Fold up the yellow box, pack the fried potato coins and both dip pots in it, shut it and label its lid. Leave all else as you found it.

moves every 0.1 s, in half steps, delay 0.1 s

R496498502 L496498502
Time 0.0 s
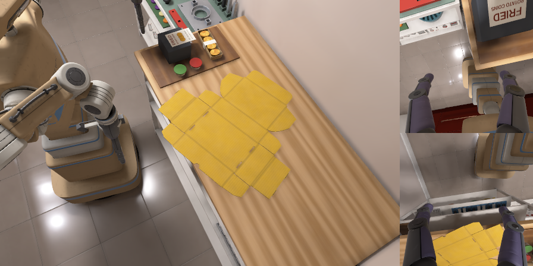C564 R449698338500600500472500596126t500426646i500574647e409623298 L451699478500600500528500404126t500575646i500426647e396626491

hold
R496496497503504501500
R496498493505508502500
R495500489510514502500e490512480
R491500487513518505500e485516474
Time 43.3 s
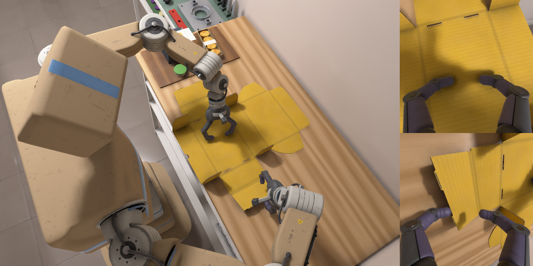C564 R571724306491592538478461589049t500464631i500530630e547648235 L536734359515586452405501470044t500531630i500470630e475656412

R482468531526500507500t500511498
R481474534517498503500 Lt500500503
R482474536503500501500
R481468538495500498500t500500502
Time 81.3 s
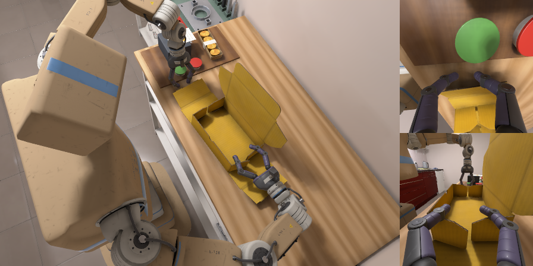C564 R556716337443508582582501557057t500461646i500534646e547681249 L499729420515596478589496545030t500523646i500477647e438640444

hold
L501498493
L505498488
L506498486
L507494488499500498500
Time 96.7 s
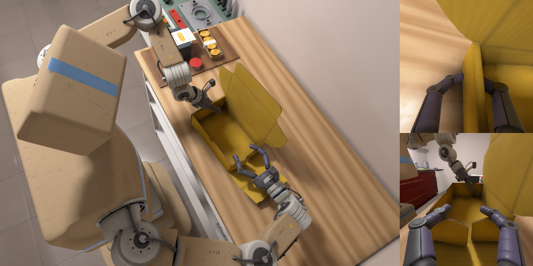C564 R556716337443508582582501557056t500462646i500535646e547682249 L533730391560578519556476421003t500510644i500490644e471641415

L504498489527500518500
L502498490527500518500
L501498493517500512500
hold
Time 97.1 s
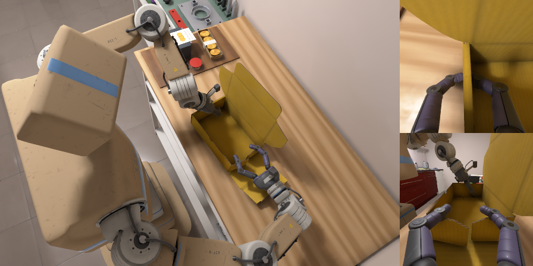C564 R556716337443507582582501557056t500462646i500535646e547682249 L534730391551579533557497418003t500509643i500489644e476640404

hold
L498496496505500496500
L496496497511500490500t500486492i500530482
L496498495514500484500t500491496i500522489
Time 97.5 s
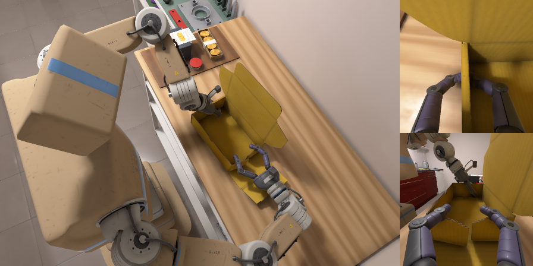C564 R556716337443507582582501557056t500462646i500535646e547682249 L534730391552578535557499418003t500509643i500489644e477640401

L497500495515500481500t500496498i500514494
L497502495514500480500t500498499i500505498
L498502492513500480500t500499500i500501500
L497510490512500483500
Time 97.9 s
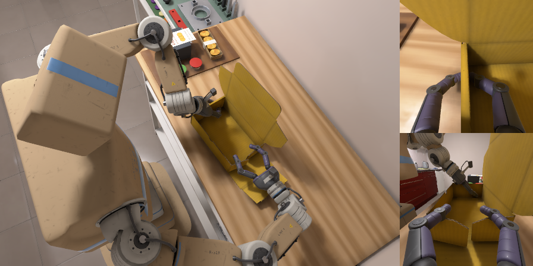C564 R556716337443507582582501557056t500462646i500535646e547682249 L534729391560569541557500418006t500510644i500488645e479642395

L497518490511500486500i500502499
L498524492t500499499
L496528493t500499499
Li500506498
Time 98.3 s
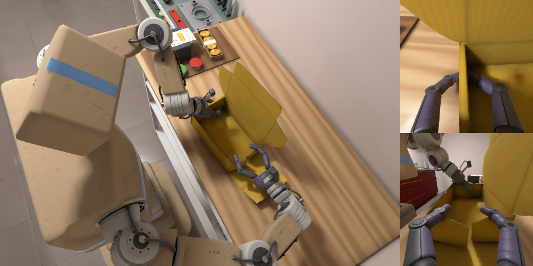C564 R556716337443508582582501557056t500462646i500535646e547682249 L534729390562567540556498417008t500510644i500485646e479642395

Lt500499499i500507497
Li500508497
Lt500498499i500509497
Li500509496
Lt500504502i500503499
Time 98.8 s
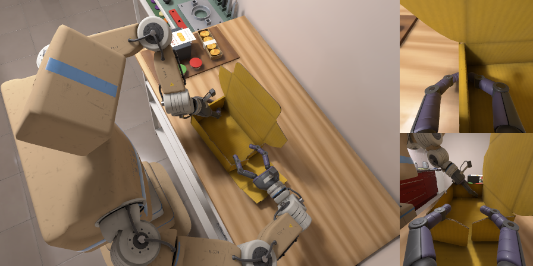C564 R556716337443508582582501557056t500462646i500535646e547682250 L534729390562568540555498417008t500510643i500485646e479642395

hold
Li500502500
hold
hold
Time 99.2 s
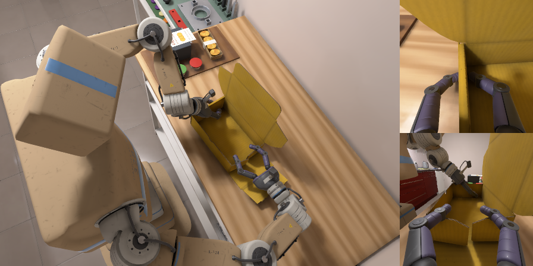C564 R556716337443507582582501557056t500462646i500535646e547682250 L534729390562568540555498417012t500513645i500484646e479642395

L499510503509494496500
L498498505508494503500
L501494506513496500500
L501496502515498495500i500502499
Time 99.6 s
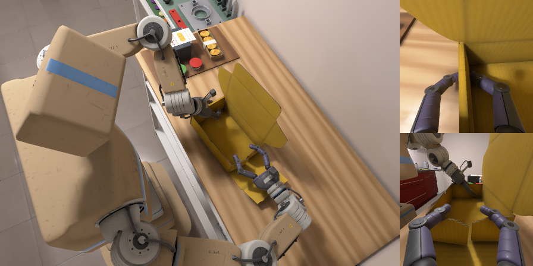C564 R556716337443507582582501557056t500462646i500534646e547682250 L533729390559570540556500417013t500514645i500485646e479641395

L497504499513498489500i500499500
L497510499510500488500t500501500i500498500
L496518497506500490500
L495524498
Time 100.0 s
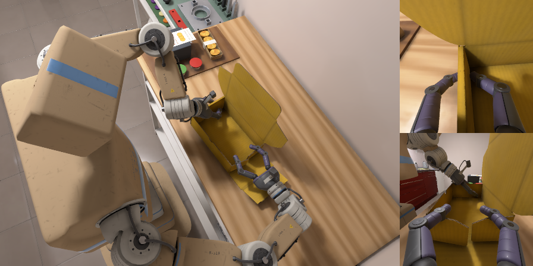C564 R556716337443507582582501557056t500462646i500534646e547681249 L534728390561566545557504418013t500514645i500485646e480643391

L495528498
L496530500e511542481
hold
L495528504
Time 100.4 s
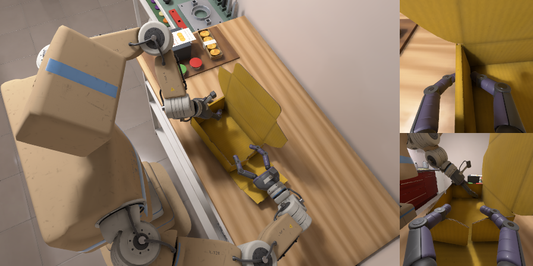C564 R556716337443507582582501557056t500462646i500535646e547681250 L534729389560567543556503417017t500515645i500482646e480643393

hold
hold
L495522509510498484500
Li500504499
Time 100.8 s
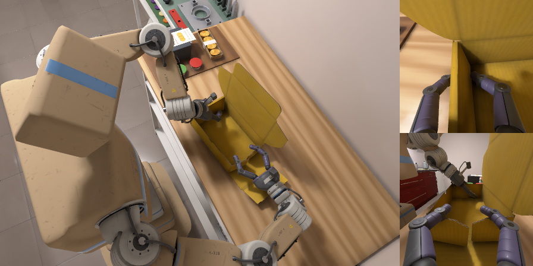C564 R556716336443507582582501557056t500462646i500535646e547681250 L534730388559568544557504418019t500515645i500480647e481644392

Li500505499
Lt500499500i500506499
Li500506499
L494514510501502493500i500505499
